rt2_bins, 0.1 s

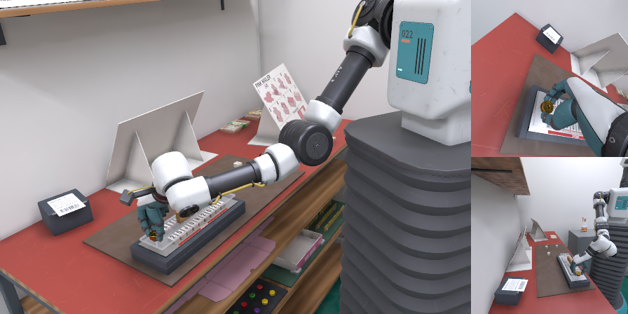R 593 -236 88, 0 0 -100, 36 -93 0, 23, tips 15 28 124, 24 66 125, 6 66 125, -10 42 56, -22 42 51. Base. Camera 641 618 637, -28 -87 -40, -94 33 -7

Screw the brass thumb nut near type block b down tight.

0 128 128 128 128 128 142 186 128 127 128 128 130 128 128 129 128 128 128 128 128 128 128 128 128 128
